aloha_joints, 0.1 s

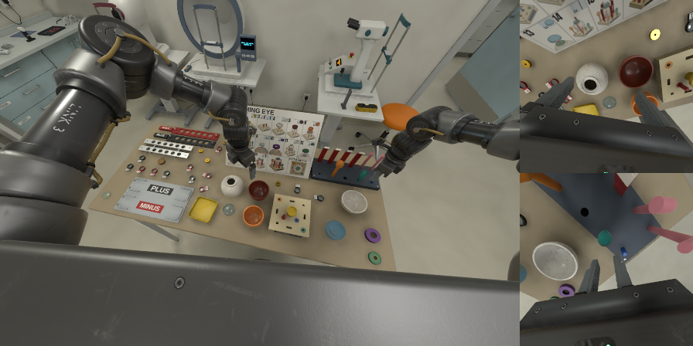R joints 87 47 -117 76 -61 5 72, 544 -454 958, -1 1 -100, 75 -66 -1, 26. L joints 99 8 -127 95 -54 6 134, 514 105 1007, 1 0 -100, -67 -75 -1, 110. Torso joints 898. Base. Camera 120 4 1581, 54 4 -84, 7 -100 0
[1.731, 0.137, -2.216, 1.657, -0.941, 0.103, 2.343, 1.00, 1.514, 0.819, -2.041, 1.320, -1.070, 0.095, 1.256, 0.23, 0.898, 0.000, 0.000, 0.000]

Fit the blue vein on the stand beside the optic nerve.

[1.731, 0.138, -2.216, 1.657, -0.940, 0.103, 2.342, 1.00, 1.480, 0.789, -2.062, 1.138, -1.036, 0.163, 1.134, 0.23, 0.898, 0.000, 0.000, 0.000]
